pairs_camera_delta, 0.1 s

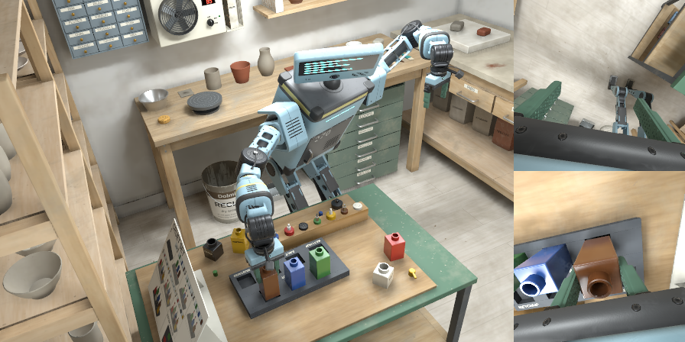R 33 330 1452, 10 80 59, -90 33 -29, 52. L 755 -302 1945, 10 81 58, -78 43 -46, 110. Base. Camera 1238, -10 -81 -58

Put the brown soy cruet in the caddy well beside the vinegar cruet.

R: position x=+1 y=+7 z=+5 rotation rx=-0.1 ry=+0.0 rz=+0.0 grip=-10 | L: position x=+0 y=+0 z=+0 | base forward=+0 left=+0 turn_left=+0.0
